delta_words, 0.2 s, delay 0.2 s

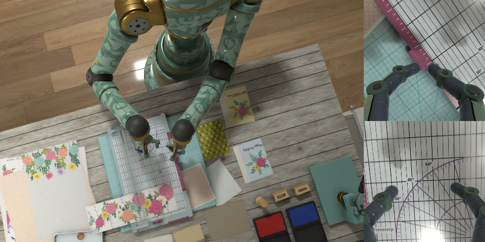R -103 992 18, 10 93 -36, -96 0 -28, 46, tips 0 -29 96, 0 28 97. L -12 991 8, -15 93 -34, -91 0 41, 6, tips 0 8 96, 0 -9 97. Camera 1807, 1 99 12, 100 -1 0

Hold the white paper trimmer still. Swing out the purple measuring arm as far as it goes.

R right 4 down 32 near 4 tipaway 0 open 1t500501500i500500500 L down 28 near 4 close 6t500495500i500506500
